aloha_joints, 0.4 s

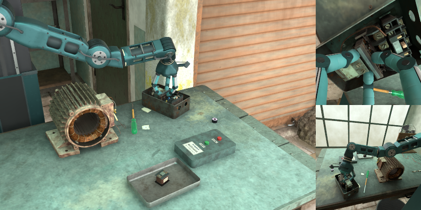R joints -80 57 39 37 -78 118, 118 604 927, -3 -1 -100, 78 -63 -1, 26, tips 0 -25 151, 12 7 152, -22 13 151. Torso joints 681. Camera 1283 -87 1626, -76 43 -49, 48 88 2
[-1.396, 1.000, 0.689, 0.637, -1.363, 2.052, 0.18, 0.000, -0.025, 0.151, 0.012, 0.007, 0.152, -0.022, 0.013, 0.151, 0.681]

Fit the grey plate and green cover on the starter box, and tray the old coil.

[-1.392, 1.021, 0.618, 0.646, -1.326, 2.019, 0.07, 0.000, -0.014, 0.147, 0.007, 0.004, 0.149, -0.010, 0.001, 0.145, 0.681]
